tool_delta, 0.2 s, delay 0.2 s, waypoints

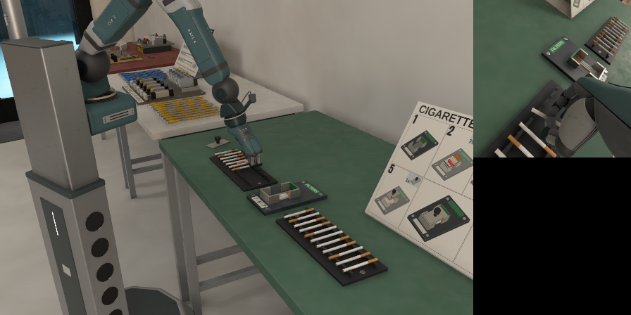R 11 543 1260, -4 88 46, 48 42 -77, 0, tips 18 37 106, 19 53 108, 7 44 69. Base. Camera 590, -2 38 92, 100 6 0

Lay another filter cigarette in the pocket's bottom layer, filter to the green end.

R496528486510456451501t500502499i501498498m499500501 B501500500
